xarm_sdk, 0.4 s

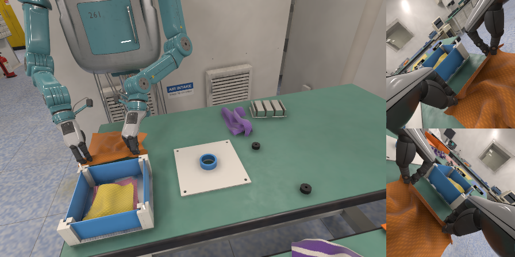R 513 -120 37, 4 6 -100, 97 25 6, 0, tips 16 39 126, 23 49 125, 4 49 126. L 510 38 35, 4 -6 -100, -97 22 -5, 0, tips 12 -39 125, 17 -51 125, 4 -48 126. Base. Camera 1102 175 503, -81 10 -57, 18 98 -8
right.set_servo_cartesian([512.6, -120.1, 37.4, 176.8, -3.0, 104.4])
right.set_gripper_position(0)
right.move_thumb(16.2, 38.6, 125.9)
right.move_index(22.8, 49.1, 125.3)
right.move_middle(3.8, 48.8, 126.3)
left.set_servo_cartesian([510.4, 37.8, 35.4, -177.2, -2.7, -103.1])
left.set_gripper_position(0)
left.move_thumb(12.4, -39.2, 125.0)
left.move_index(17.0, -50.5, 125.4)
left.move_middle(3.9, -48.2, 125.8)
base.move(0.0, 0.0, 0.0)

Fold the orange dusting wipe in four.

right.set_servo_cartesian([501.9, -121.2, 55.2, 176.9, -3.0, 104.4])
right.set_gripper_position(2)
right.move_thumb(16.8, 62.7, 116.9)
right.move_index(19.5, 36.1, 119.9)
right.move_middle(4.7, 40.7, 121.9)
left.set_servo_cartesian([499.2, 36.1, 54.3, -176.9, -3.1, -103.6])
left.move_thumb(17.0, -61.5, 116.5)
left.move_index(19.1, -36.0, 119.8)
left.move_middle(4.6, -41.6, 122.3)
